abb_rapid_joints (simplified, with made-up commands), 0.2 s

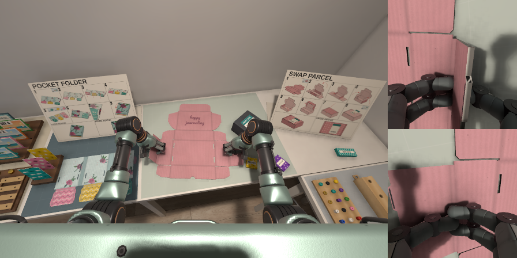R joints 10 2 85 20 -94 -88, 474 -177 807, 1 31 -95, 2 95 31, 0, tips 0 -1 126, 12 3 128, -12 3 128. L joints 12 2 83 20 -95 -90, 480 177 807, -1 -31 -95, 2 95 -31, 0, tips 0 10 126, 12 -5 128, -12 -5 128. Torso joints 796. Base. Head 0 56. Camera 124 0 1545, 56 0 -83, 0 -100 0
T_ROB_R: MoveAbsJ [9.6,1.8,85.2,19.9,-94.1,-87.6], v10, fine, tool0;
T_ROB_R: g_MoveTo 0.0;
T_ROB_R: Set_thumb [0.0,-0.9,125.6];
T_ROB_R: Set_index [11.5,2.7,128.2];
T_ROB_R: Set_middle [-11.5,2.7,128.2];
T_ROB_L: MoveAbsJ [11.5,1.8,82.8,20.0,-94.6,-90.2], v10, fine, tool0;
T_ROB_L: g_MoveTo 0.0;
T_ROB_L: Set_thumb [0.0,10.3,125.9];
T_ROB_L: Set_index [11.5,-5.4,128.1];
T_ROB_L: Set_middle [-11.5,-5.5,128.0];
Set_torso [796.0];
Set_base [0.0,0.0,0.0];
Set_head [0.0,56.1];

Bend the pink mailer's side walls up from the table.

T_ROB_R: MoveAbsJ [9.6,1.7,85.0,19.9,-94.0,-87.7], v10, fine, tool0;
T_ROB_R: Set_thumb [0.0,3.1,123.6];
T_ROB_R: Set_index [11.5,-1.3,126.2];
T_ROB_R: Set_middle [-11.5,-1.3,126.2];
T_ROB_L: MoveAbsJ [11.7,1.5,82.4,19.6,-94.5,-90.2], v10, fine, tool0;
T_ROB_L: Set_thumb [0.0,-2.7,118.9];
T_ROB_L: Set_index [11.5,6.4,121.7];
T_ROB_L: Set_middle [-11.5,6.3,121.6];
